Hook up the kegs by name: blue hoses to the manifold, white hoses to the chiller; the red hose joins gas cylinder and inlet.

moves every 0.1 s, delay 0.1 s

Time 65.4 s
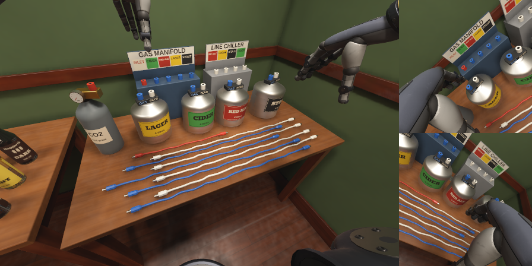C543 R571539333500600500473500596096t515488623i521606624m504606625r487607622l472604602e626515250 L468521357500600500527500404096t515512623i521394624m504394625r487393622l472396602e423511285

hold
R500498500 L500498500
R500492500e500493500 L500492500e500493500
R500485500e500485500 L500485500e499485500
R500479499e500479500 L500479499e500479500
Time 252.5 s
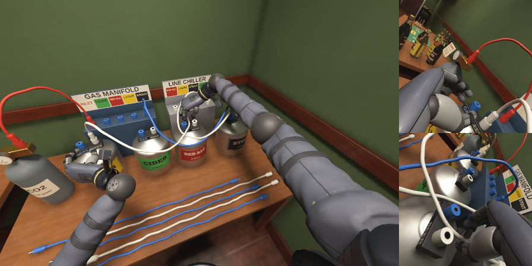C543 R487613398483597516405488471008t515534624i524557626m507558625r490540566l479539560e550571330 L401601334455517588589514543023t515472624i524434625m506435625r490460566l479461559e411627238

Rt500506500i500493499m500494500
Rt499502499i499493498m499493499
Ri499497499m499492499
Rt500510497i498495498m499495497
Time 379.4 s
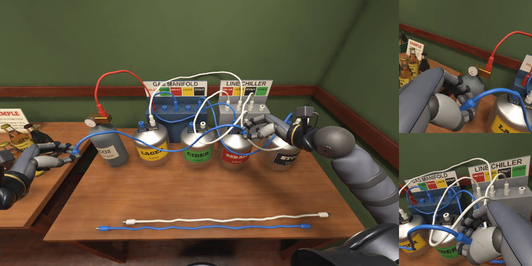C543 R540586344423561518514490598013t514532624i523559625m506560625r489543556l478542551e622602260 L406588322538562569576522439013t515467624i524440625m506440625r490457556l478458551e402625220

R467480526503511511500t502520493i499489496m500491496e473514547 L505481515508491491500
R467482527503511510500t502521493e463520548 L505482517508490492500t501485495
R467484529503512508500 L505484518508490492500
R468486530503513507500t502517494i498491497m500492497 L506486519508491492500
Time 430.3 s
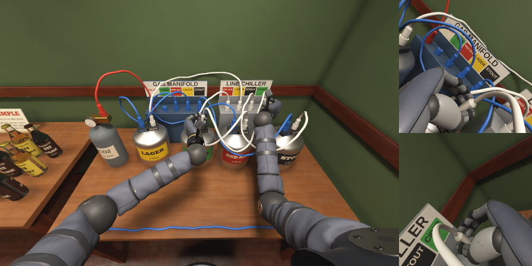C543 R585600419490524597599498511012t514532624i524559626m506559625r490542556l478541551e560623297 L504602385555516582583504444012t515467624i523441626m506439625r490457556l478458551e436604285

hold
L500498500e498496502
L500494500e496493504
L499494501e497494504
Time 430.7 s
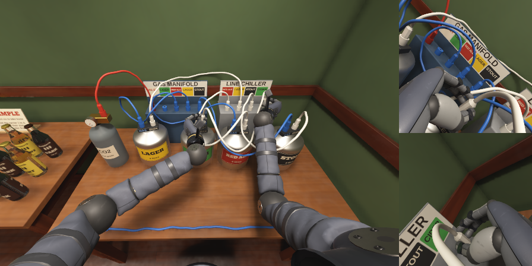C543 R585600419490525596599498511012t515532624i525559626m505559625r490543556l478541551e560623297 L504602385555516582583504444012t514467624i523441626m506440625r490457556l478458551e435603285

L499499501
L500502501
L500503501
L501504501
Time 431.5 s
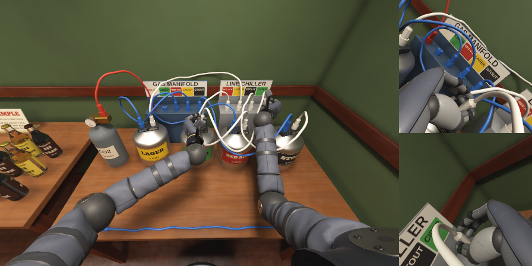C543 R585600419490525596599498511012t515532624i525559626m505559625r490543556l478541551e560623297 L503602385555516582583504444012t515467624i523441626m506439625r490457556l478458551e435603286

hold
L500498500
L500495500
L500495500
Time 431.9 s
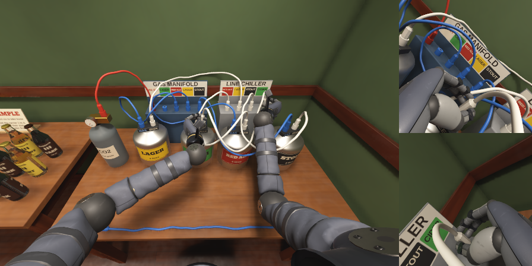C543 R585600419490525596599498511012t515532624i525559625m506559625r490543556l478541551e560623297 L504602385555516582583504444012t514467624i523441626m506440625r490457556l478458551e435603286

L500499499
L500502499
L501503499
L501504500
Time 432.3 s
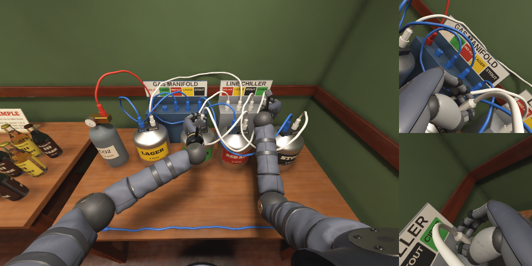C543 R585600419490525596599498511012t515532624i525559625m506559625r490543556l478541551e560623297 L503601385555516582583504444012t514467624i523441626m506440625r490457556l478458551e434603286

L500505501
L500504501
hold
hold
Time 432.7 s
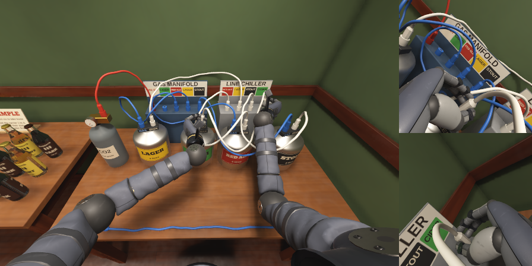C543 R585600419490525596599498511012t515532624i525559625m506559625r490543556l478541551e560623297 L504602385555516582583504444012t515467624i523440626m506440625r490457556l478458551e435603285

L500499501
L500495501
L500495502
L501498503
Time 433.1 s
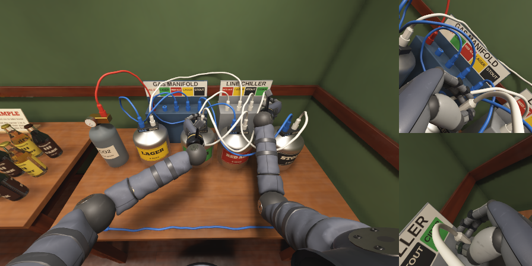C543 R585600419490525596599498511012t515532624i525559625m506559625r490543556l478541551e560623297 L504601385555516582583504444012t514467624i523441626m506439625r490457556l478458551e435603285

L501502503e501497502
L500503502e500498501
L499505501
L500506500
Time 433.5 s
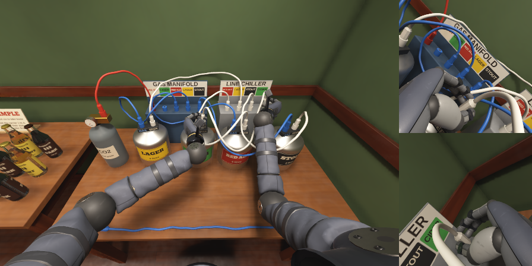C543 R585600419490525596599498511012t515532624i525559625m506559625r490543556l478541551e560623297 L504601385555516582583504444012t514467624i523441626m506439625r490457556l478458551e435602286

hold
hold
L500503500
hold
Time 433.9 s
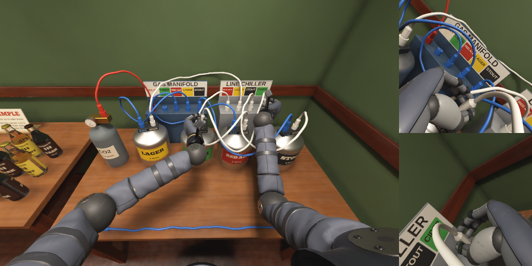C543 R585600419490525596599498511012t515532624i525559625m506559625r490543556l478541551e560623297 L504602386555516582583504444012t515467624i523440626m506439625r490457556l478458551e435603286

L500502500
L500499501
L500495501
L499495499
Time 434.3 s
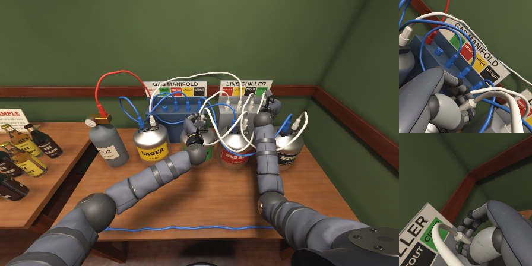C543 R585600419490525596599498511012t515532624i525559625m506559625r490543556l478541551e560623297 L504602385555516582583504444012t515467624i523441626m506439625r490457556l478458551e435603286

L498498498
L498502499e500505497
L500503500
Rt501522492i497488496m500492496 L501505501
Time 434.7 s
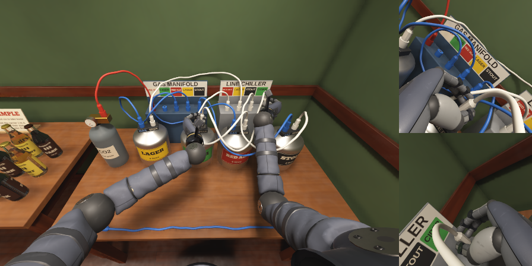C543 R585600419490525596599498511012t515532624i525559625m506559625r490543556l478541551e560623297 L503601385555517582583504444012t514467624i523441626m506439625r490457556l478458551e434603285

L500505501
L500504500
hold
hold
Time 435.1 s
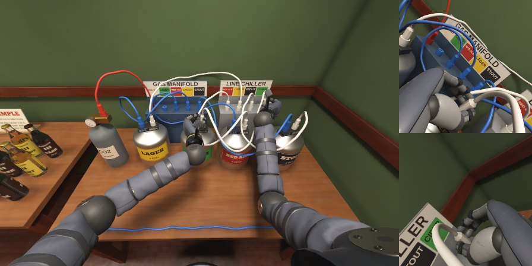C543 R585600419490525596599498511012t514532624i524559626m506559624r490543556l478541551e560623297 L503602385555516582583504444012t515467624i523440626m506439625r490457556l478458551e435604285

L500499501
L500495501
L502495501e500495504
R501502500 L504499500e500493505
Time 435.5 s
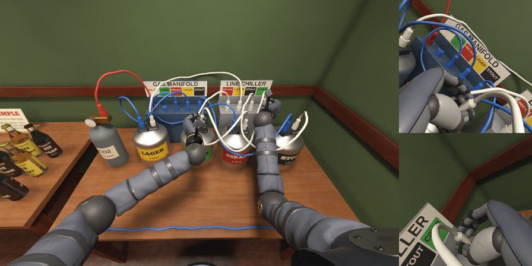C543 R585600419490525596599498511012t514532624i524559626m506559624r490543556l478541551e560623297 L503601385555516582583504444012t514467624i523441626m506439625r490457556l478458551e435604285

L503502500
L501503500
L501505500
L500505501
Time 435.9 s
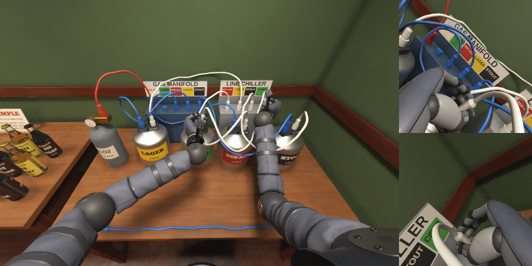C543 R585600419490525596599498511012t514532624i524559626m506559624r490543556l478541551e560623297 L504601385555516582583504444012t514467624i523441626m506439625r490457556l478458551e435602286

L500504501
L500503500
hold
hold
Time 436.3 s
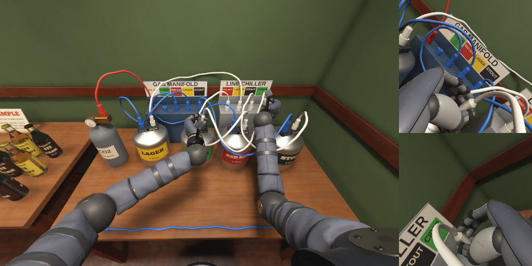C543 R585600419490525596599498511012t514532624i524559626m506559624r490543556l478541551e560623297 L504602385555516582583504444012t515467624i523440626m506439625r490457556l478458551e435603286

L500498501
L500495501
L498495502
L497499503
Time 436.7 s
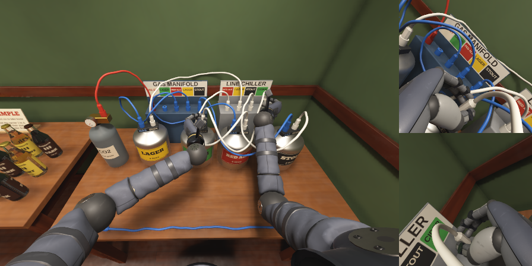C543 R585600419490525596599498511012t514532624i524559626m506559624r490543556l478541551e560623297 L504601385555516582583504444012t514467624i523441626m506439625r490457556l478458551e435603286

L497502502e501504497
L499503501e502505497
L500504500e501503499
L501505500e501501499
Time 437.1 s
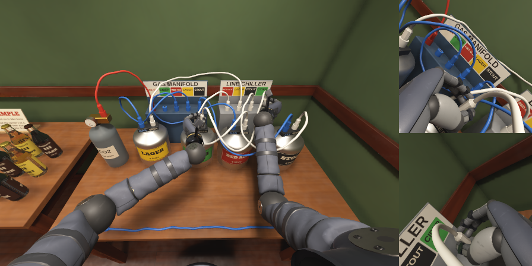C543 R585600419490525596599498511012t514532624i524559626m506559624r490543556l478541551e560623297 L503601385555517582583504444012t514467624i523441626m506439625r490457556l478458551e435604285

L500504501
hold
hold
L500499501
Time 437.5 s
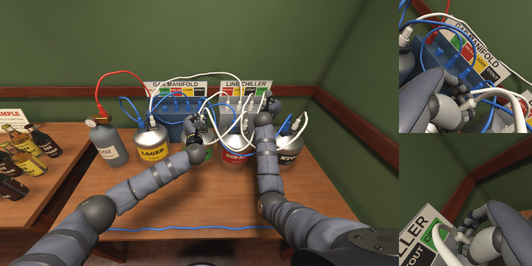C543 R585600419490525596599498511012t514532624i524559626m506559624r490543556l478541551e560623297 L503602386555516582583504444012t515467624i523440626m506440625r490457556l478458551e435604285

L501495500
L502495497
L502498495
L501502496
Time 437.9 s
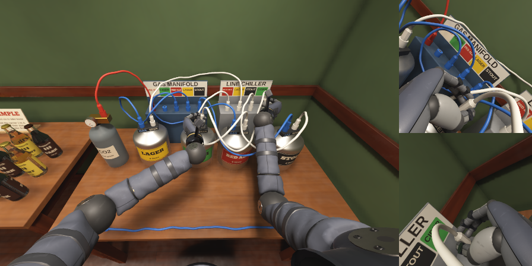C543 R585600419490525596599498511012t514532624i524559626m506559624r490543556l478541551e560623297 L503601385555516582583504444012t514467624i523440626m506440625r490457556l478458551e435604285

L501504499
L500505500
L500505500
L500504500
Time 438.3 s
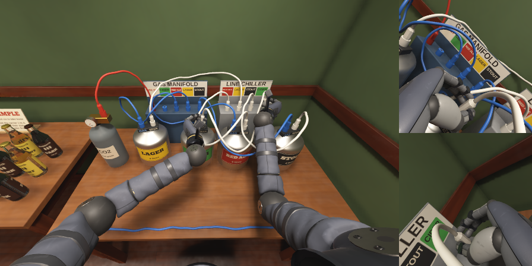C543 R585600419490525596599498511012t514532624i524559626m506559624r490543556l478541551e560623297 L503602384555516582583504444012t514467624i523440626m506440625r490457556l478458551e435605284

hold
hold
hold
hold
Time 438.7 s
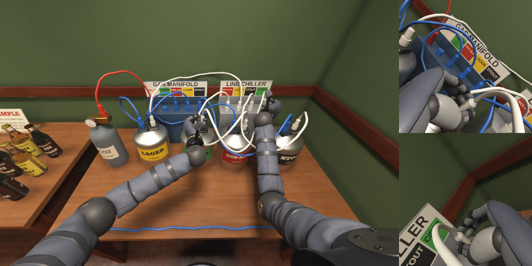C543 R585600419490525596599498511012t514532624i524559626m506559624r490543556l478541551e560623297 L503602384555516582583504444012t515467624i523440626m506440625r490457556l478458551e435605284

hold
hold
L501498501496500497500
L501494501493500495500e499495504
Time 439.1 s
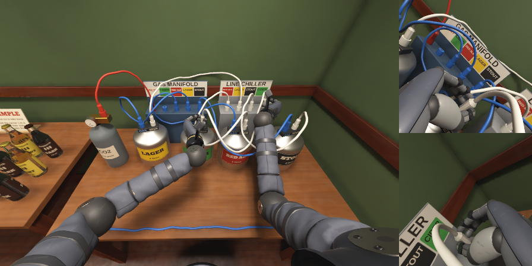C543 R585600419490525596599498511012t514532624i524559626m506559624r490543556l478541551e560623297 L503602384555516582583503444012t515467624i523440626m506439625r490457556l478458551e435605284

L502495503e499492506
L501498505e500491507
L501501504e499493505
L500503502e498494504
